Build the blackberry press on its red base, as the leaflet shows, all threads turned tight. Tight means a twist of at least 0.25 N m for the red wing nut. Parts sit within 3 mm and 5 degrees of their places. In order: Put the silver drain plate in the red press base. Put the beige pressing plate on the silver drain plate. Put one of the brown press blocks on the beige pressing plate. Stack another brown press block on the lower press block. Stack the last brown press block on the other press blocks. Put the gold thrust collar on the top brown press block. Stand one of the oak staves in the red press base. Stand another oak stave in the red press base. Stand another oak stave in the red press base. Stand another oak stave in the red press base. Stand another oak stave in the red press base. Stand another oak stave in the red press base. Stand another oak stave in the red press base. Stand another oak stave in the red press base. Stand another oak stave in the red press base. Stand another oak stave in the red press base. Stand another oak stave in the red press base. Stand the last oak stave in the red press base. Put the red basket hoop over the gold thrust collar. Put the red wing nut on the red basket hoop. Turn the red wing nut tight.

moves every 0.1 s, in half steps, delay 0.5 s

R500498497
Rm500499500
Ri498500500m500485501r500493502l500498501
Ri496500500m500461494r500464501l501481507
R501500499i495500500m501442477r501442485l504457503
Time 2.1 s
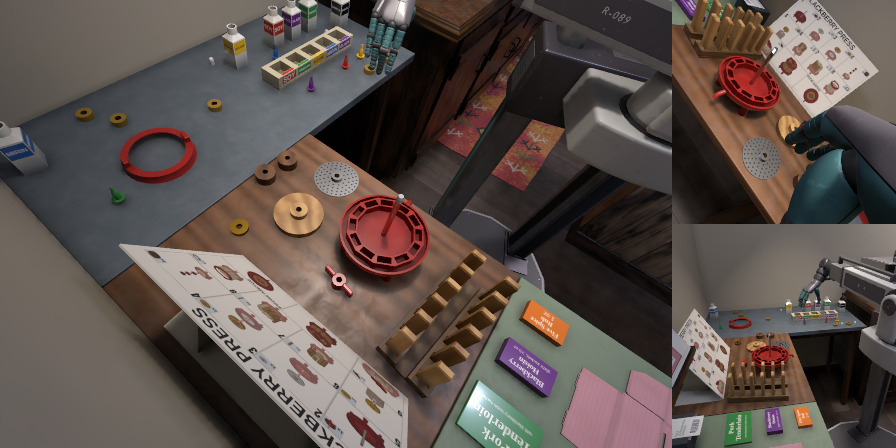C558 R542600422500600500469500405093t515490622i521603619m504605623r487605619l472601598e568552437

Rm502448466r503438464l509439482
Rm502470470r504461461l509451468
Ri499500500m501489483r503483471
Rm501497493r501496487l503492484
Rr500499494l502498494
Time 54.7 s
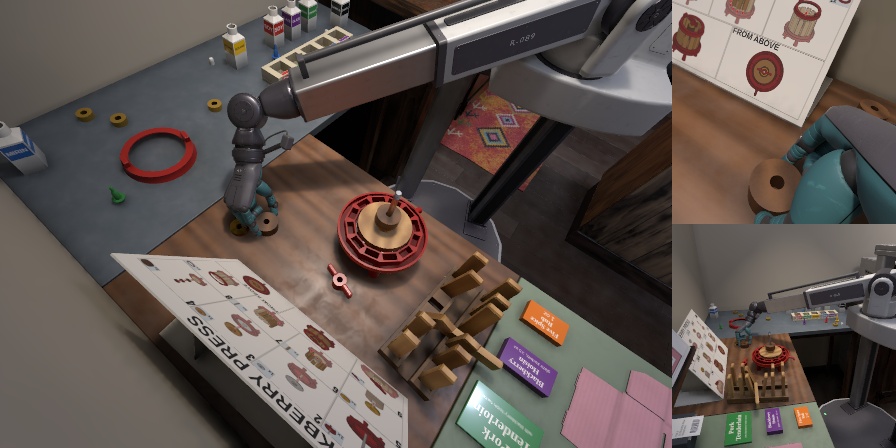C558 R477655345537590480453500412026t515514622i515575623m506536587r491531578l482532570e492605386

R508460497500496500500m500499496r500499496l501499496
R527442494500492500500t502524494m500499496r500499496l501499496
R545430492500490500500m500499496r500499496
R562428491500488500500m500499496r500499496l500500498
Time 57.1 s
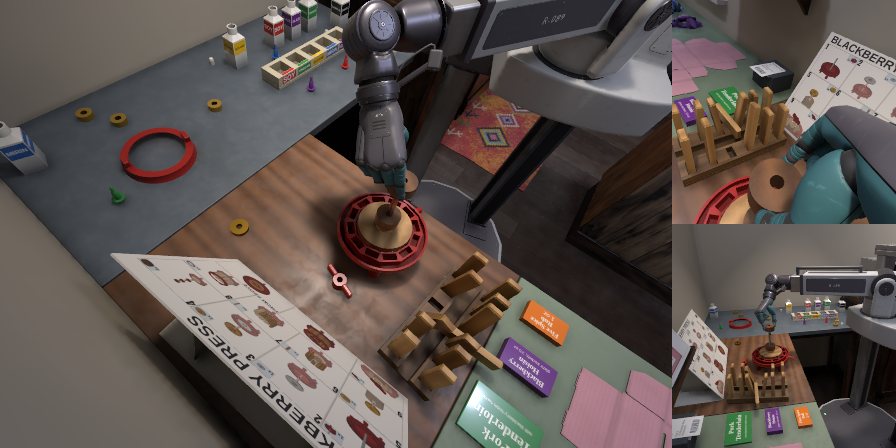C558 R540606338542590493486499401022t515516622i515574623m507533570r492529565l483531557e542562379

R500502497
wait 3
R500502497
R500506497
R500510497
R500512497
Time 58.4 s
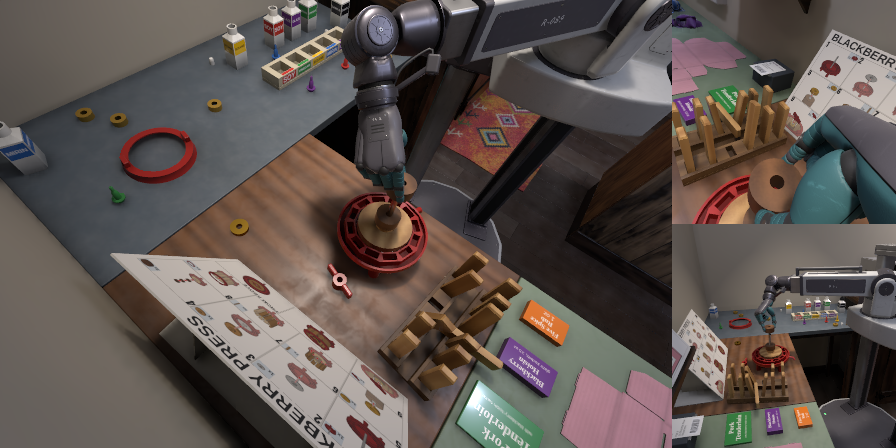C558 R540608338542590493486499401022t515516622i515574623m507533570r492529565l483531557e542563379

hold
hold
R500522497
R500546497
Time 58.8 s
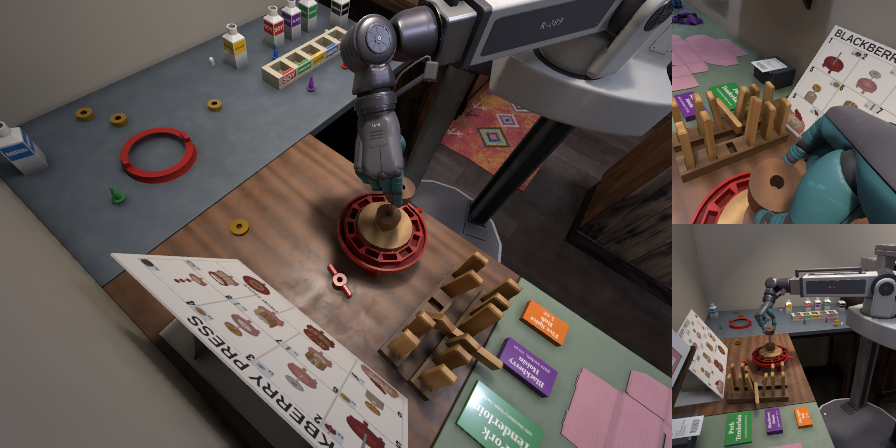C558 R540610338542590494486499401022t515516622i515574623m507533570r492529565l483531557e542565379

R500560497
R500558497
R499546499500502500500
R499530499
R500514497
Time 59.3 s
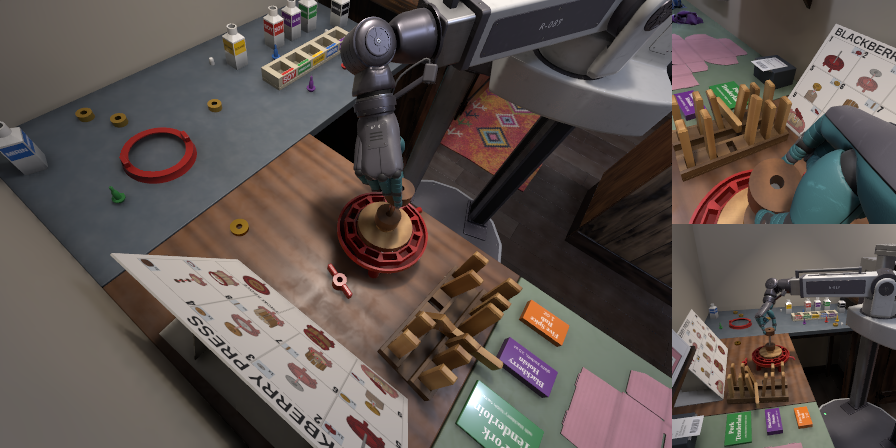C558 R540611338542591494486499401022t515516622i515574623m507533570r492529565l483531557e542567379

R500504497
hold
hold
Rt501512498i501488498r500500499
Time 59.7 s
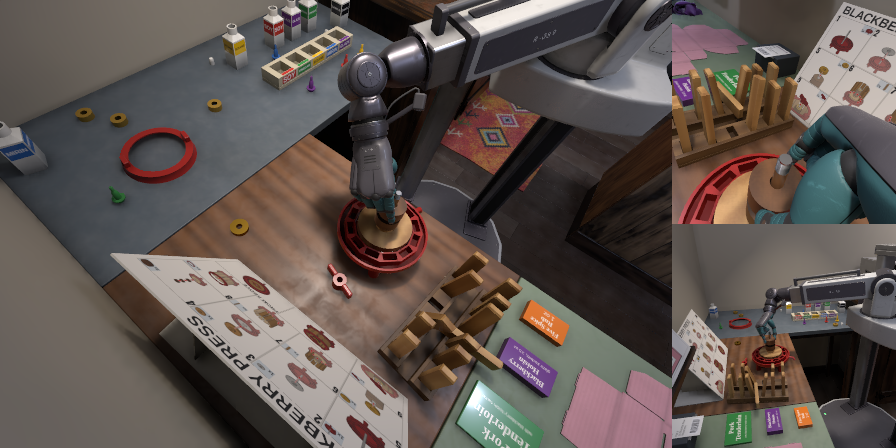C558 R540624338542590493486499401022t515516622i515574623m507533570r492529565l483531557e542577379

R500502497t501500500i500499500r500500501
Rt500499500i500501500r499500500
R499500499r500500499
Rt499499500i500501500r500500499
R499496499
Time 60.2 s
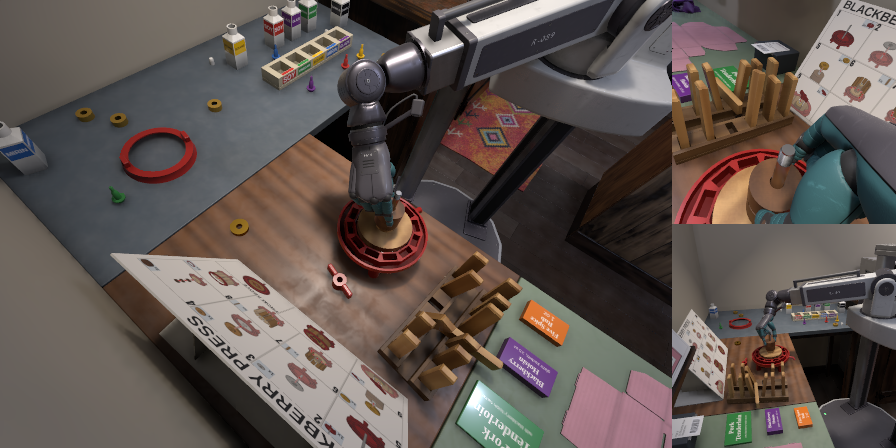C558 R540626338542590493485499401022t515516622i515574623m507533570r492529565l483531557e542578379

R491480498500504500500t499495500i500505500m500500501r499500500l500500501
R477466496500508500500t500493500i500509500m499501508r500500504l500500506
R449472491500520500500t500493500i500510500m499502509r499502509l500499507
R419484486500530500500t500497500m499502509l499501509
R404492481500536500500r499502506l500501505
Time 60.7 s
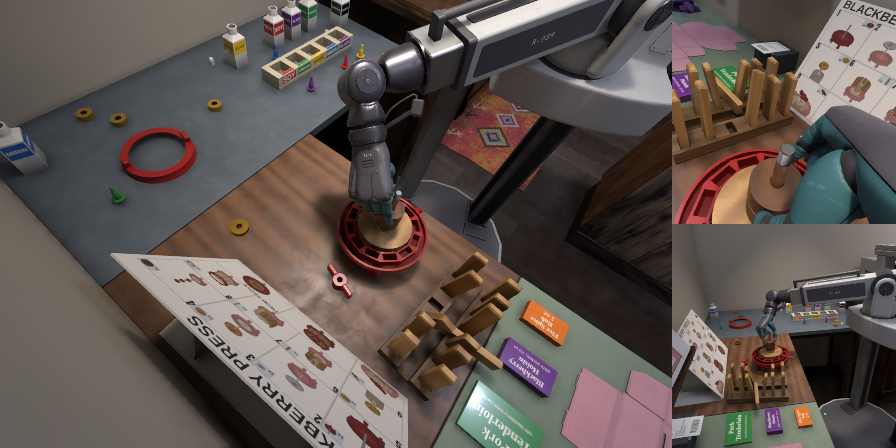C558 R540626338542590493485499401025t515514622i515576623m507533570r492529565l483531557e542578379

R400496480500538500500t500501500m500501503l500501504
R398496481500538500500m500501503r500501503
R398498481501538501500m500501503l500501502
R398498481501538501500m500501503l500501502
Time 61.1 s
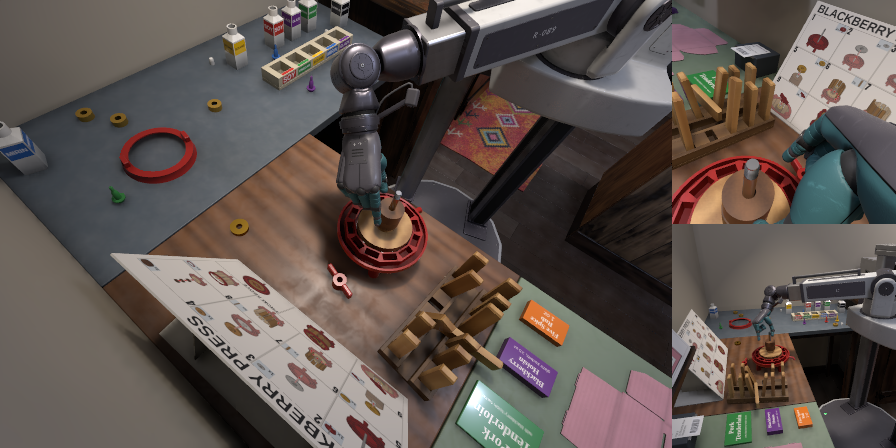C558 R534621337541590490478499403036t515508622i515584623m507533576r492529570l483530561e539574379

R400498480499538501500m500501503r500500501l500501503
R410500481500534503500
R421502483501530501500m500501502l500501502
R428502484501530501500m500500502
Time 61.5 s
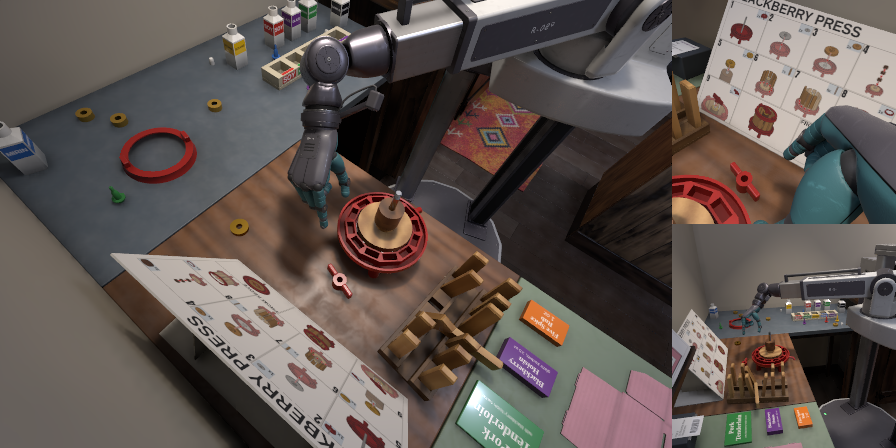C558 R509619333537590478449500414039t515507622i515587622m506535582r491531577l482531567e526573378

R431502484500532503500
R420506482500532503500m500500501
R405510480500534500500
R403516480500536500500
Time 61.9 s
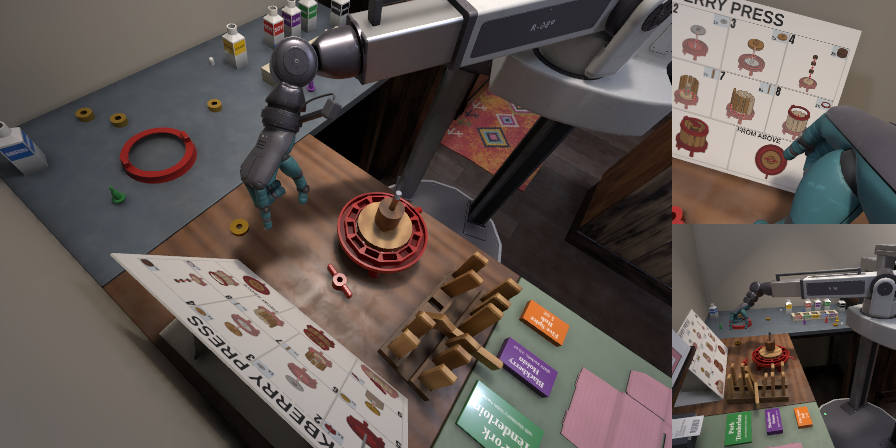C558 R489619329530590469429500430039t515507622i515587622m506536585r491531578l482532570e515573375

R403520480500540503500
R407528478500540503500
R411538479501538501500
R418550480501538501500
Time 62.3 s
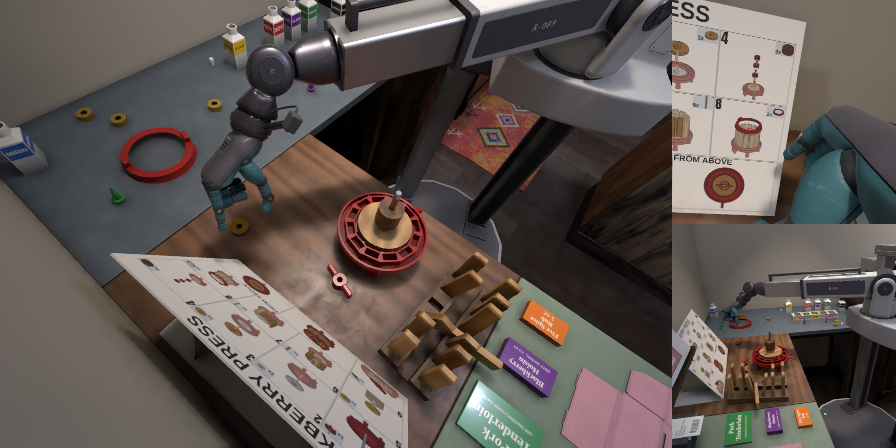C558 R471620325523590463414501448039t515507622i515587622m506536587r491531579l482532570e506573370

R425562481501538501500
R443576486501538501500
R460582488501536501500
R478574491500528503500
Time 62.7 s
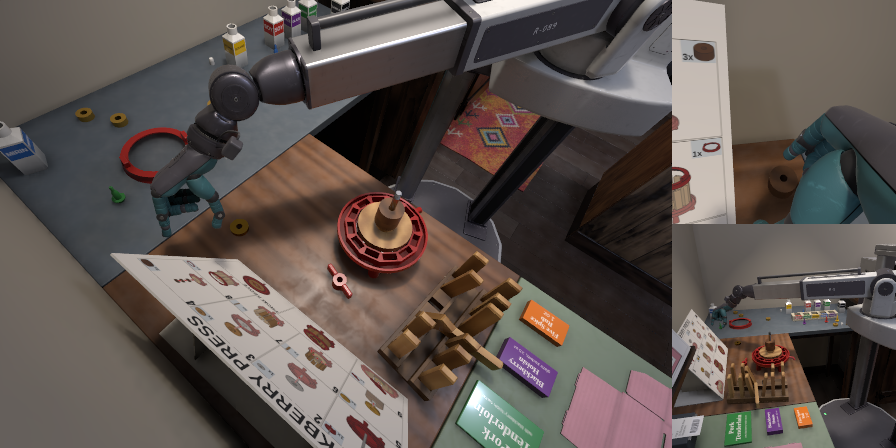C558 R449625321512590458403501475039t515507622i515587622m506536587r491531579l482532570e494577362

R491558495500518503500
R500534497
hold
R503502500
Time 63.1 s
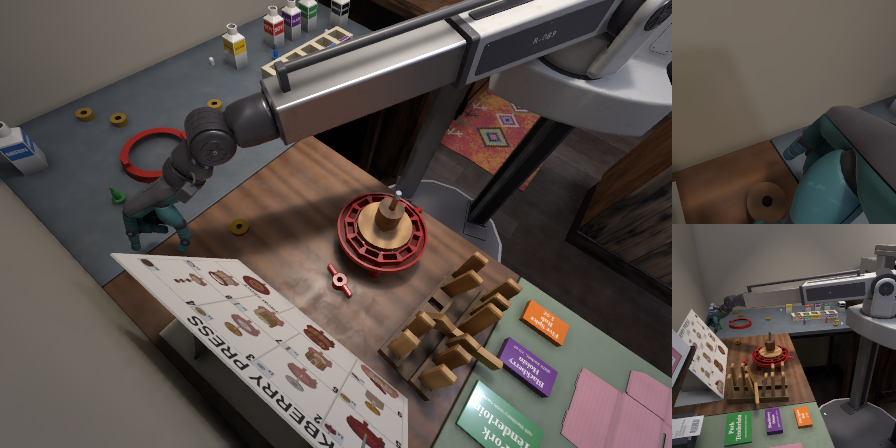C558 R434639318500590457400501503039t515507622i515587622m506536587r491531579l482532570e485588353

hold
hold
hold
hold
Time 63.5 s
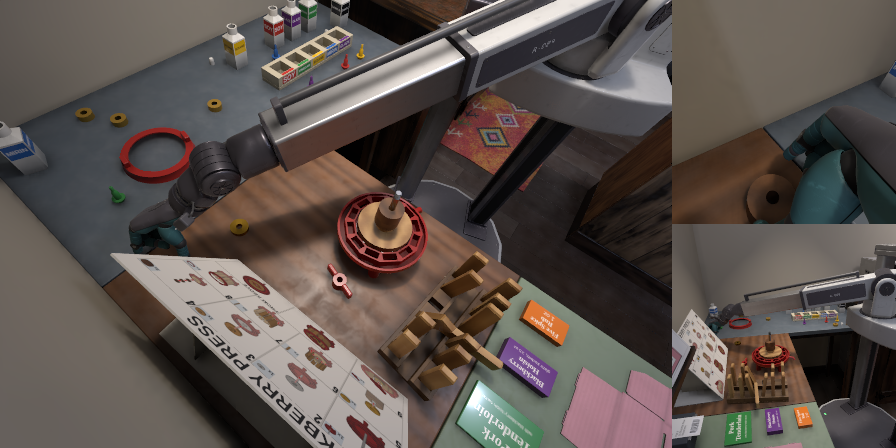C558 R431649317494590457401500514039t515507622i515587622m506536587r491531579l482532570e484600348

R501500499
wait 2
R501514499t500502500i500496501
R501526499501502499500t500504500i500494501
R500530497
R500526497i500496500
R501516499
Rt500501500i500498500
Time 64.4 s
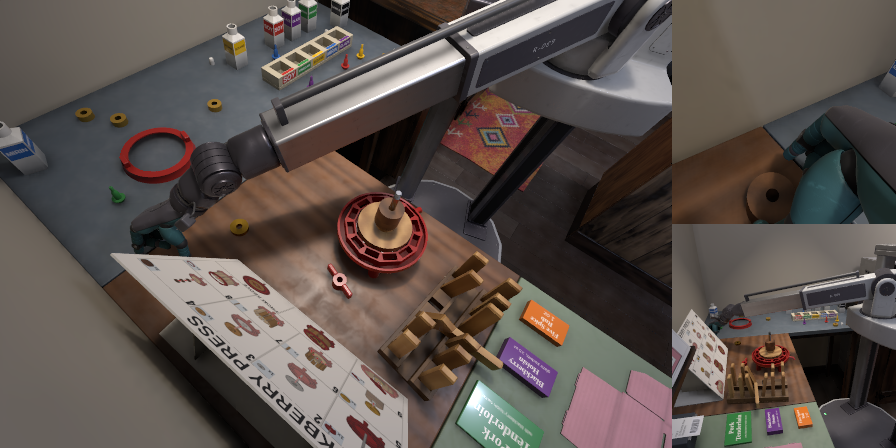C558 R432649318494590458401500514039t515507622i515587622m506536587r491531579l482532570e484600348

Rt500502500i500496500
Rt500503500i500495500
Rt500504500i500497500
Rt501504500i500496500
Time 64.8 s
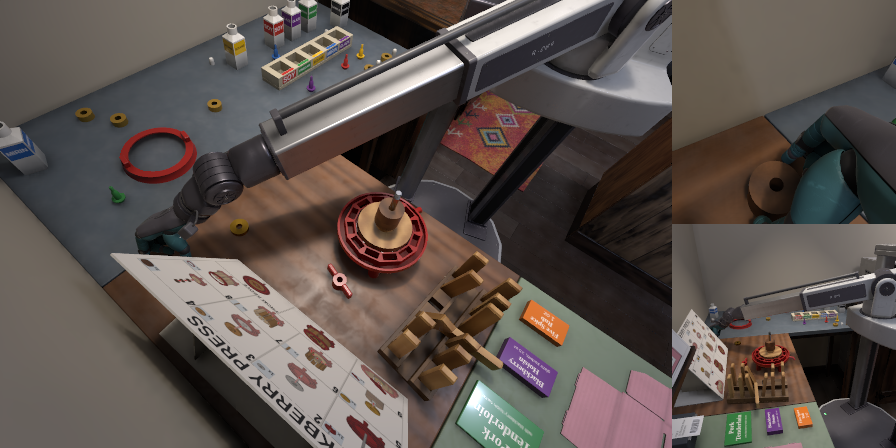C558 R432655317494591458401501515032t515511622i515581623m506536587r491531579l482532570e484605348

Rt501501500i500498500
Rt501508499i501489499m500499498r500499498l500500499
Rt501516496i502482497m500498496r500499496l501499496
Rt501522495i502477496m500498496
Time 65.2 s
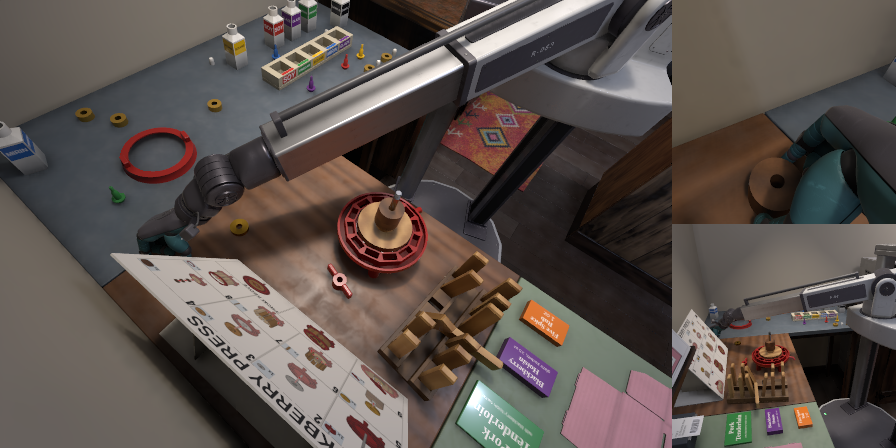C558 R432656318494591458401501515028t515513622i515577623m506536587r491531579l482532570e484606348

R501496499i502479496m500498496r500499496l502499496
R501476499501496501500t501523495i502478496m500498496r500499496l502500496
R500452500501492501500m500498496r500499496l501500496
R503426500500482500500i503478496m500499496r500499496l501499496
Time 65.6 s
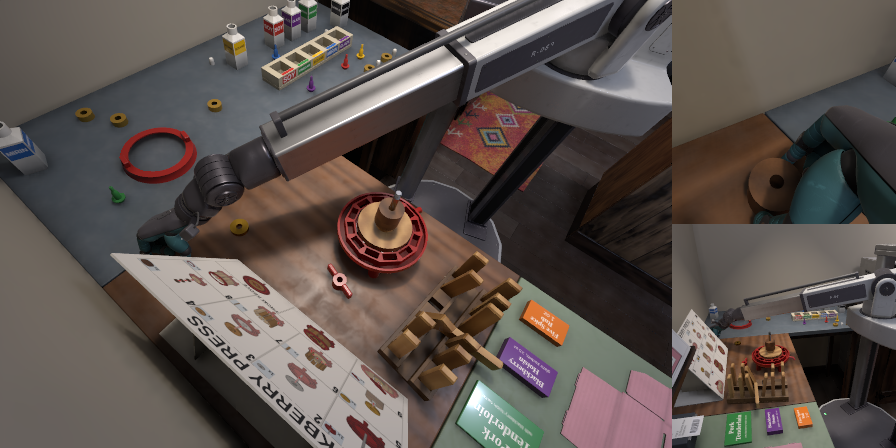C558 R432656318494591458401501515026t515514622i515575623m506536587r491531578l482532570e484606348

R509408502499472499500m500499496r500499496l500499496
R520400505500466500500m500499496r500499496l500500496
R533400508500464500500m500499496r500499496
R553412513499464499500m500499496r500499496l500500498
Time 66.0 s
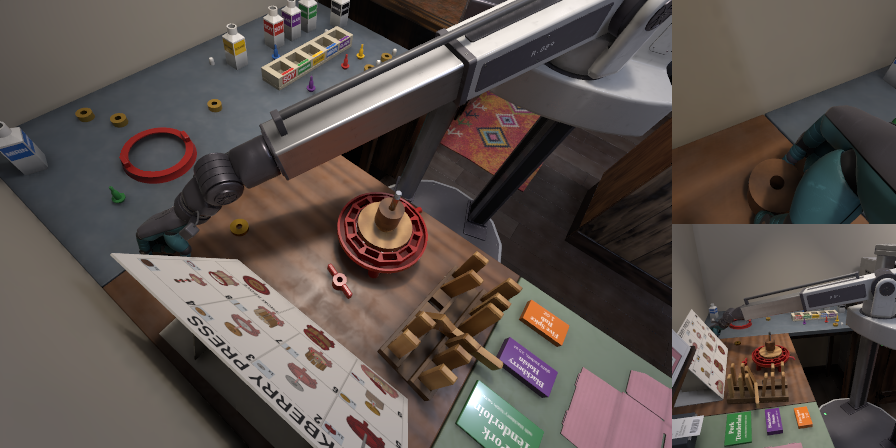C558 R432654317495591458401500514023t515515622i515573623m507534582r492530574l483531565e484604348

R570430520499464499500m500500496r500500496l500500499
R580452521500462500500
R585472522500464500500
R592484526499466499500m500501498r500500497
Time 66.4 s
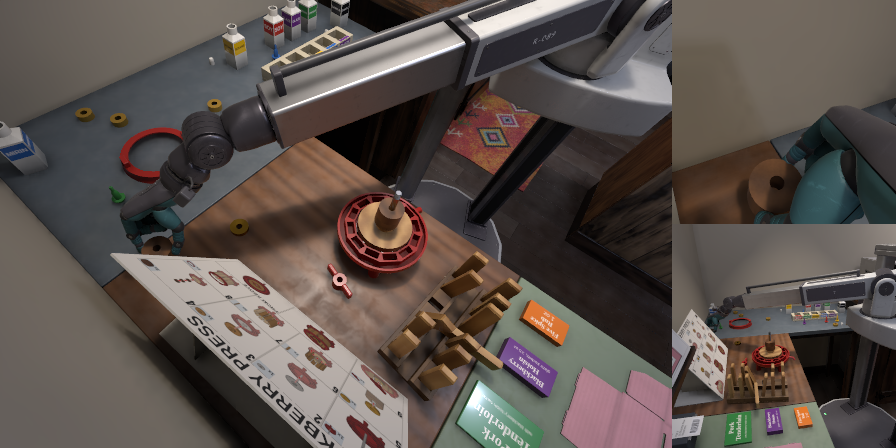C558 R434638318501591458400501499022t515515622i515573623m507532577r492529570l484530560e483587353

R599488527500466497500
R603488528500464497500
R605486527500464497500
R603486526501464499500
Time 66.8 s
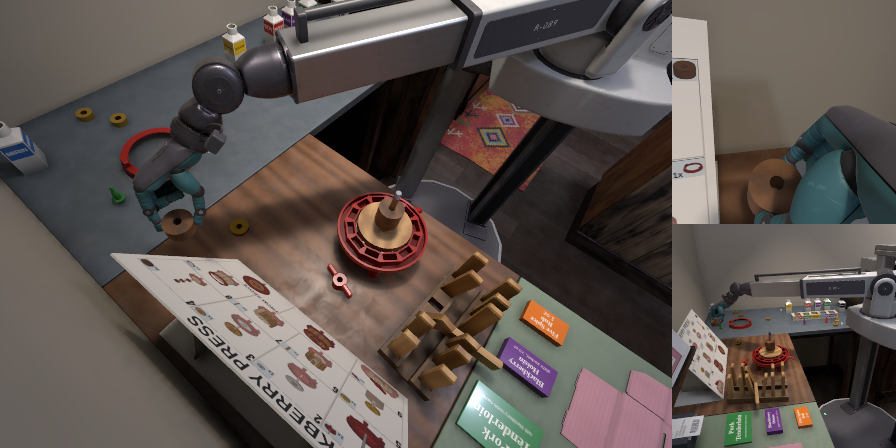C558 R447620322512591460404500472022t515515622i515573623m507532573r492528566l483531557e491574363

R605488524501462499500
R605486521500462497500
R604484519500462497500
R604484513500462497500
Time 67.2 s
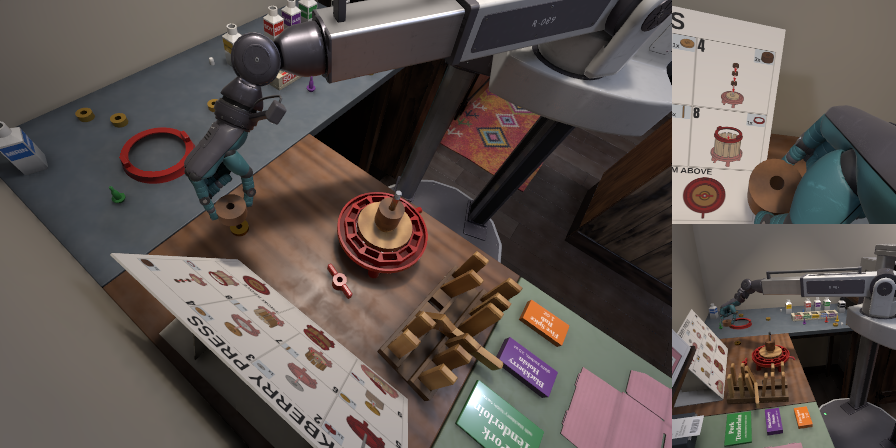C558 R467616328522591464415500448023t515515622i515573623m507533570r492528565l483531557e503571372

R607482507500462497500
R606480504501462499500t500523495r500501498
R605480500501464499500
R600482499503466497500
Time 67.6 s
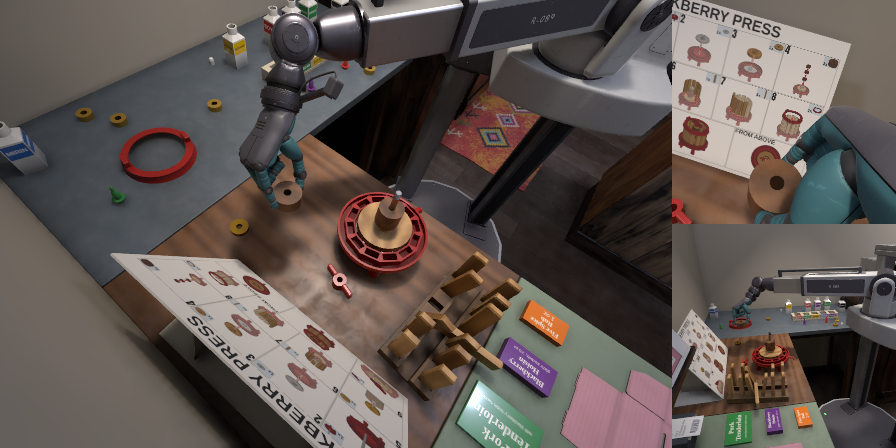C558 R493613334532591472435499424023t515515622i515573623m507533570r492528564l483531557e516568379

R592486499501466496500
R574496502500472497500
R552506501501480499500
R527508500
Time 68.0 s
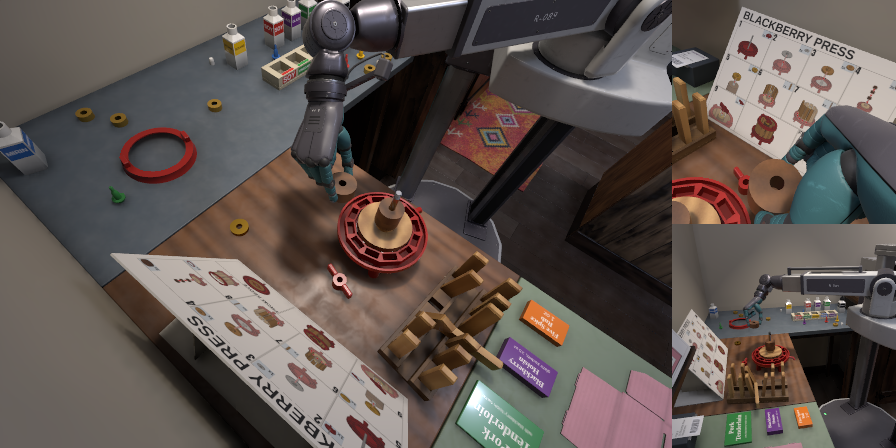C558 R517608337538591482459499409023t515515622i515573623m507533570r492528564l483531557e529564381

R508504500
hold
hold
hold
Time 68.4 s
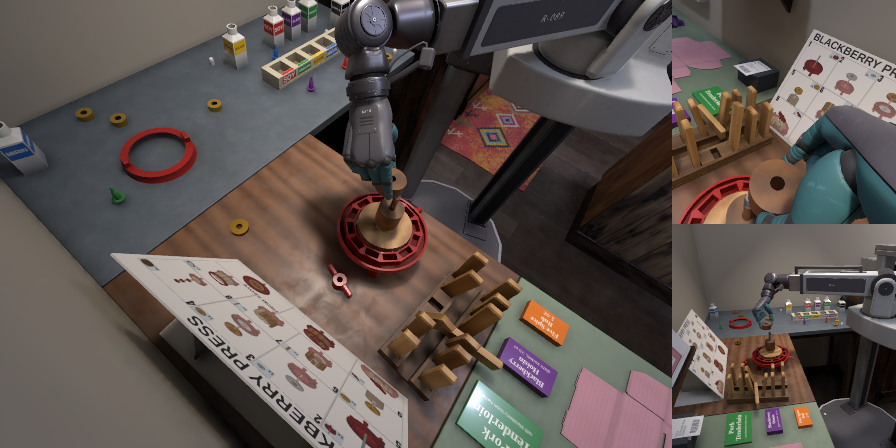C558 R535605338541591490479499402023t513515622i515573623m507533570r492529564l483531557e540561380

hold
R500502497501498499500
R498508496503498497500
R498512493503500497500t503523495
R500512494503500497500
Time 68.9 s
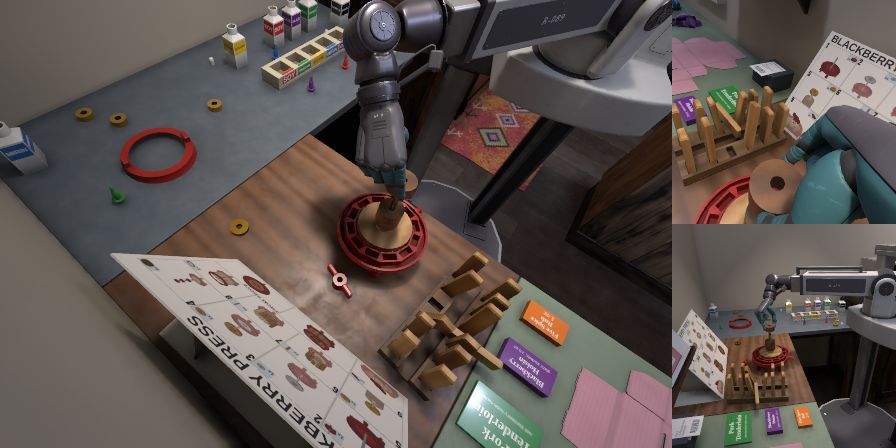C558 R540606339542591493485500401023t513515622i515573623m507533570r492529564l483531557e542562379

R501510496
R500510497
R500512497
R500512497
hold
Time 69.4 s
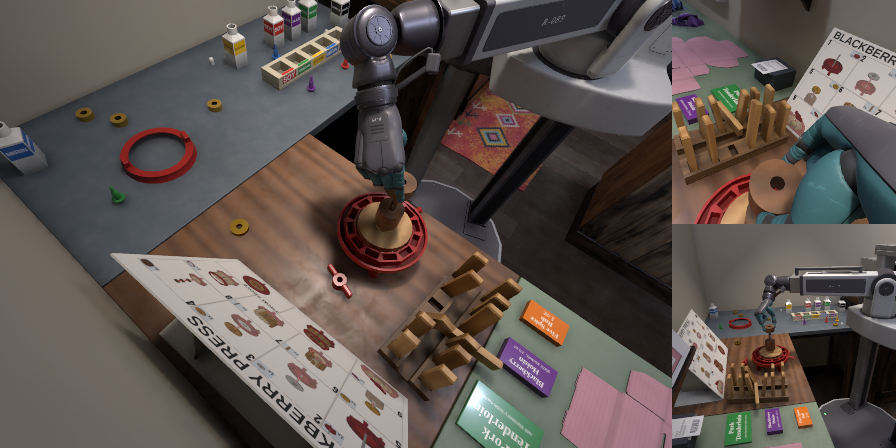C558 R540608338544590495486501401023t513515622i515573623m507533570r492529564l483531557e541563378

hold
R499500499
hold
hold
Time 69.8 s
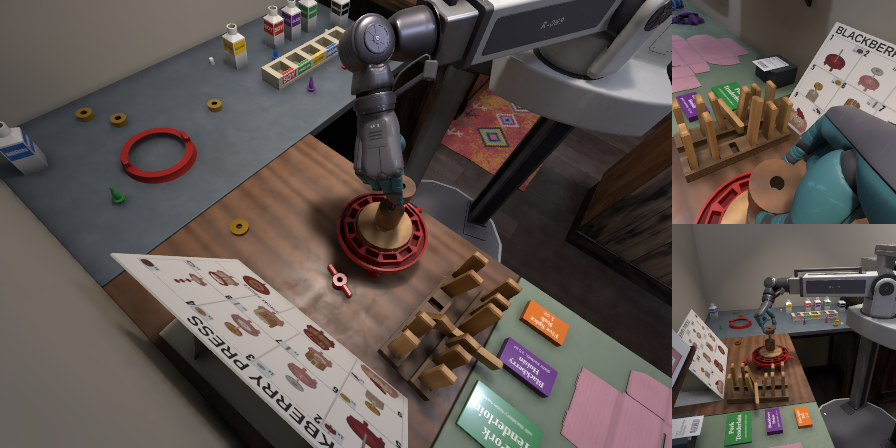C558 R540610338544590496486502401023t514515622i515573623m507533570r492529564l483531557e541565378

hold
R501516499500502500500
R501532499
R501536499
R500534497
R500528497
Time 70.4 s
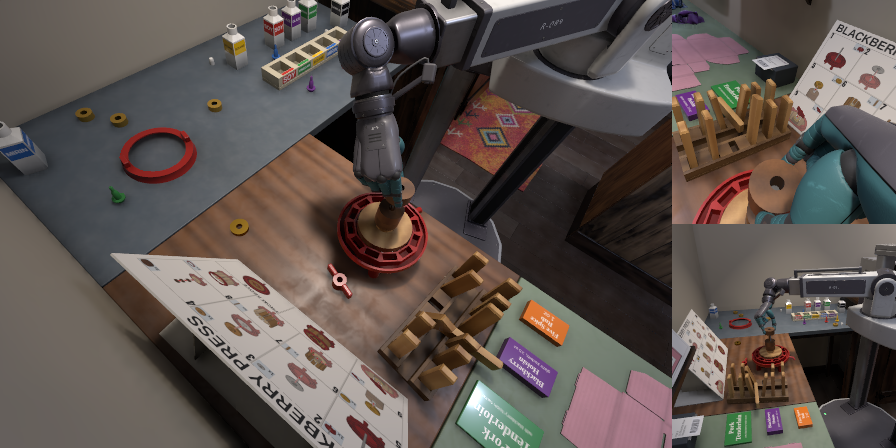C558 R540611338544590496486502401023t514515622i515573623m507533570r492529564l483531557e541566378

R499520499
hold
R501504499
hold
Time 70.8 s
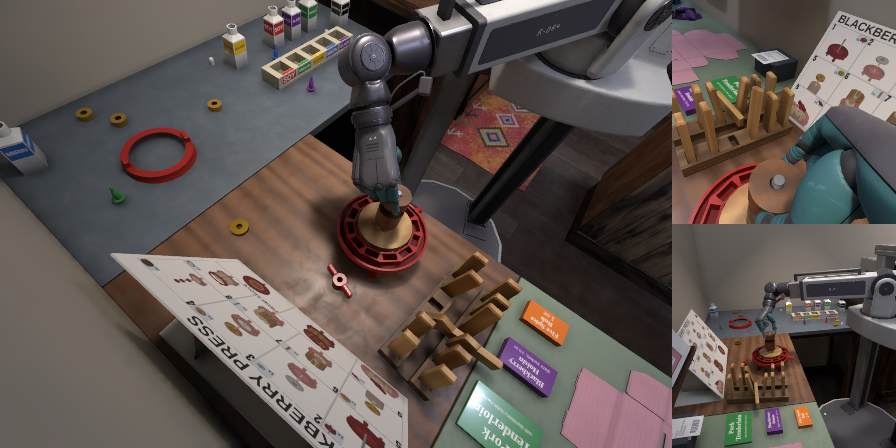C558 R540617338544590495485502401023t514515622i515573623m507533570r492529564l483531557e541570378

hold
Rt501518496i502484497r500500499
R500502497t501506499i501494499
Rt500499500i500501500r499500500l499500500
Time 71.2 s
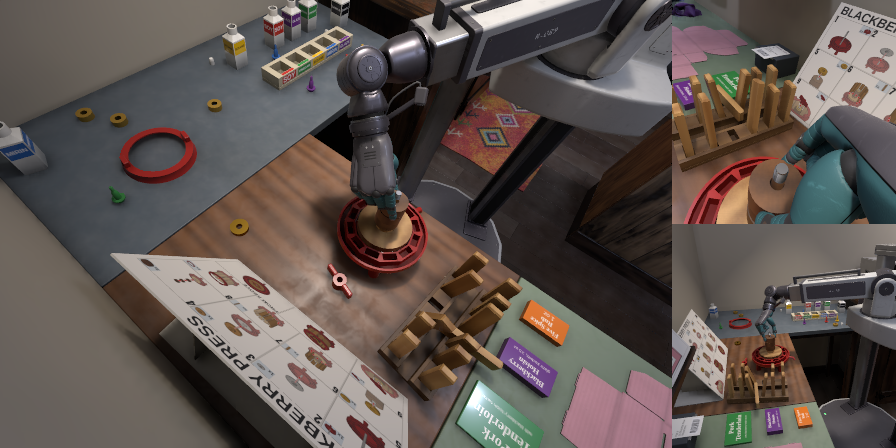C558 R540621338544590495485502401023t514515622i515573623m507533570r492529564l483531557e541574378

R499500499r499500500l499500500
Rt500499500r500500499l501500500
R500496497t500499500i501500500r501500500l501500500
R496480499500502500500t500497500i500502500
R487466499499508501500t500493500i500508500m500500504r500500503l500500502
R466472502500516506500t501492500i500512500m500502509r499499506l500500509
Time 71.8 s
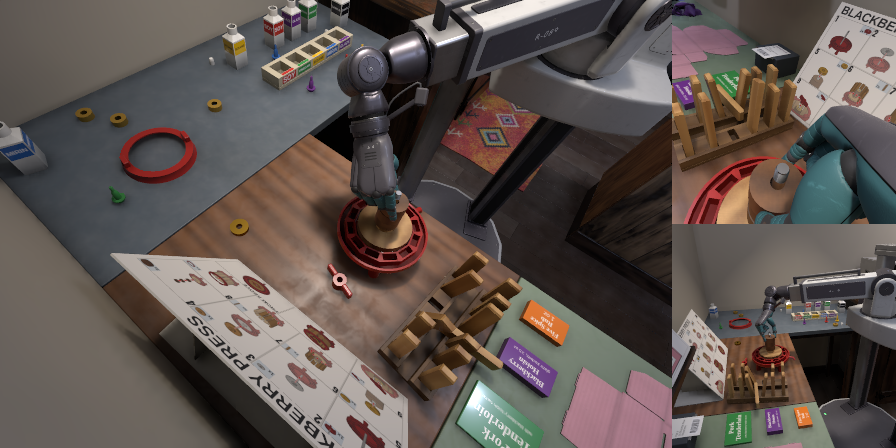C558 R540621338544590495485502401024t514514622i515574623m507533570r492529564l483531557e541574378

R446484503502524510500t501495500r499501509l500500507
R435496503503530511500t501500500i500504500m500503509r499501506l500501509
R434504502503532511500t500502500i500501500m499502507r500501504
R434508502503530511500t500502500m499502507r500501503l500501506
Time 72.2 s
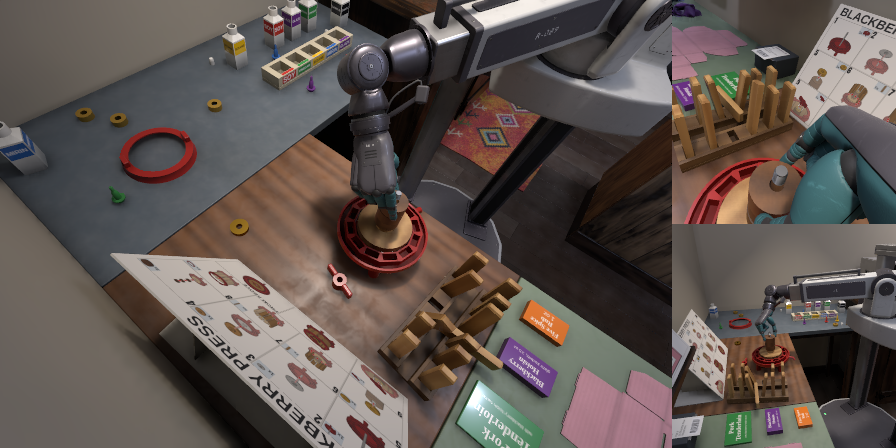C558 R540619338544590495485502401027t514512622i515576623m507533570r493529564l483531556e541572378

R435508503505528510500r500501503
R446506503505524510500t500501500
R462506501503518508500r499501502l500501502
R480504498502510504500
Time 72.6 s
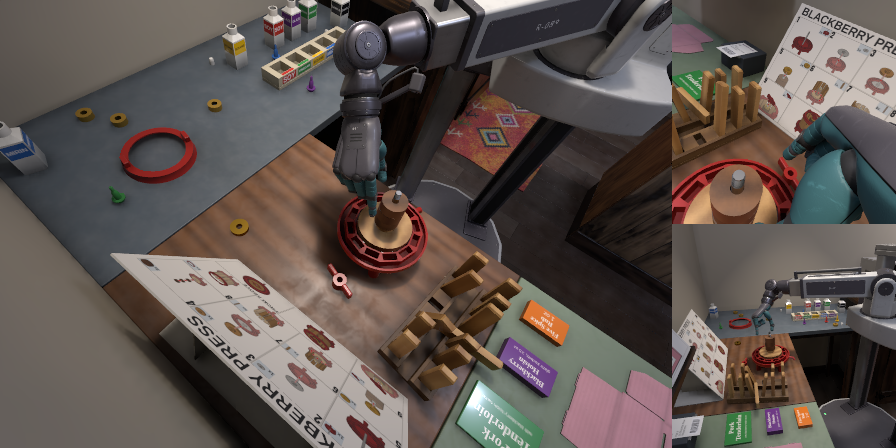C558 R529615339537592489468501405040t515506622i515587623m507535579r492529572l482531564e539568381

hold
hold
hold
Ri500501500m500500501
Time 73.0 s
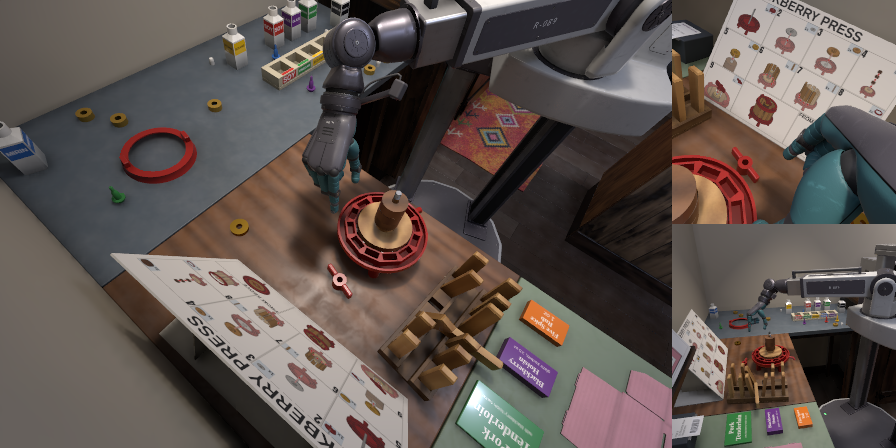C558 R515616340528595485450501414039t515507622i515587623m506536586r492531577l482531569e535568381

Rt500496500i502505499m500505511
Rt500490501i503511498m499520527
Rt500485500i506514497m499550535
Rt500486499i506512497m501560525
Rt500491499i505507498m502547510
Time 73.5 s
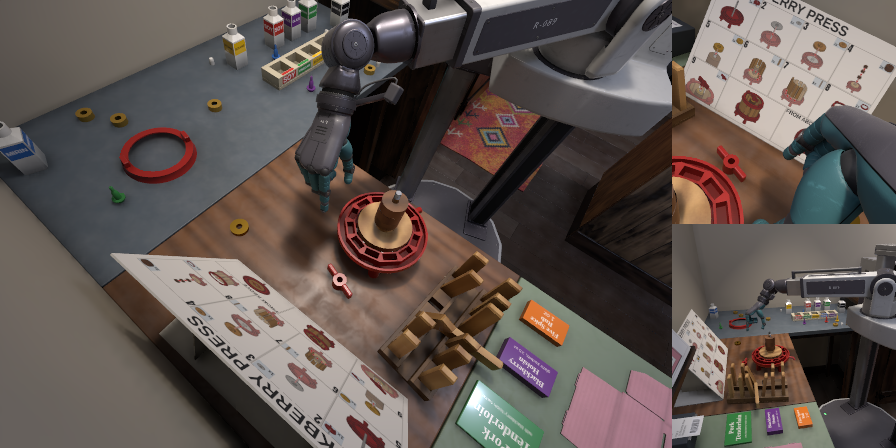C558 R513617340526595484446501416039t515508622i515587623m506536586r491531578l481532570e535568381

Rm501526500
hold
hold
R483502501503508503500t500504500i500497501m500495500
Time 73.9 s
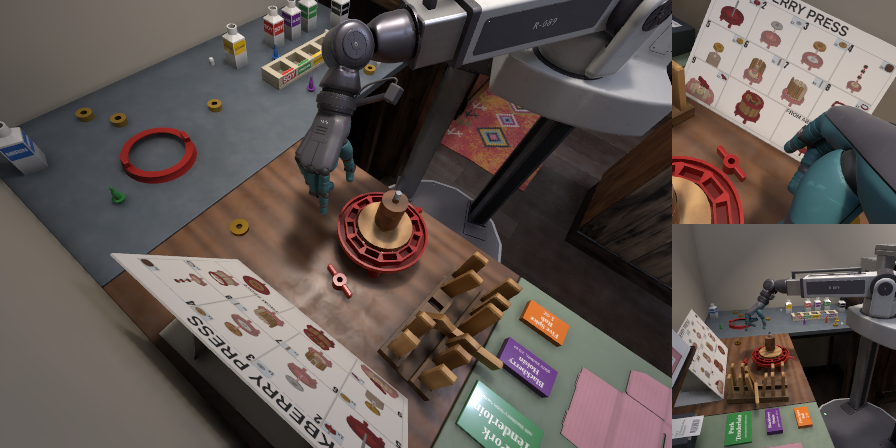C558 R513617340526595484446501416054t515502623i518595621m505547605r491531578l481532570e535568381

R465508500504516504500t500508500i500494502m500491500
R449522500505522507500t500510500i500491503m500488500
R436538502508528510500t500511500i500490503m500488500
R432544504508530510500t500511500i500490502m500489500
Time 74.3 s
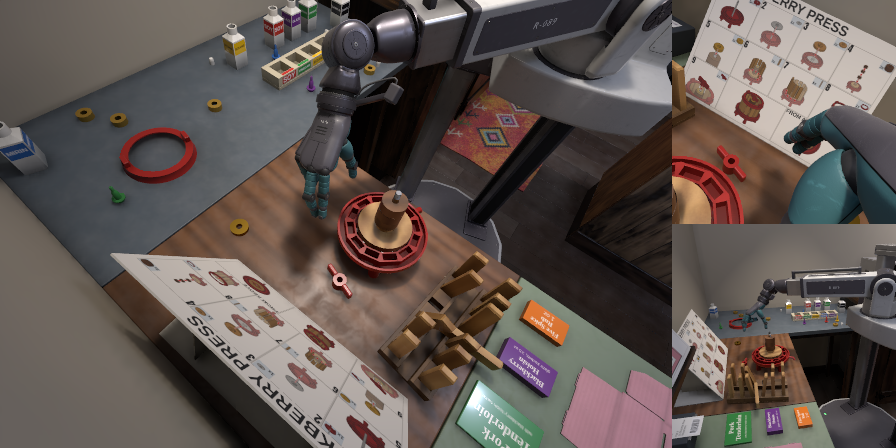C558 R513617340526595484446501416093t515490622i523604619m506604623r491531578l481532570e535568381

R432548504508530510500t500511500i500489501m500489500
R441542503510530509500t500510500i500489501m500495500
R449538500509528508500t500507500i500494500m500495500
R445542502509528508500t500498500i500499500m500499500
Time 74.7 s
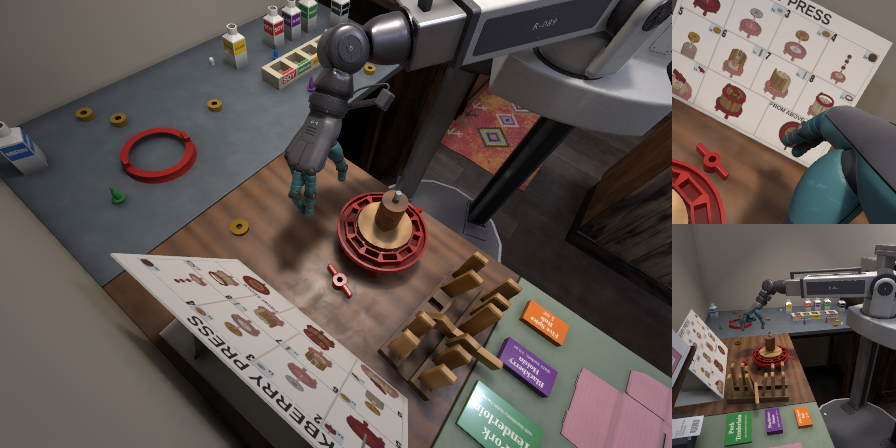C558 R506619340521596484437501422085t515497622i523598621m506597623r491531578l481532570e533569380

R434550502510528507500t500502500i500496500m500494499r500499498l501500499
R431554502510528507500t500497500i500499500m500499500r500500499l501500500
R432552501510530507500t500502500r501500500
R438550500512530505500t500503499i500499500m500499500r500501500
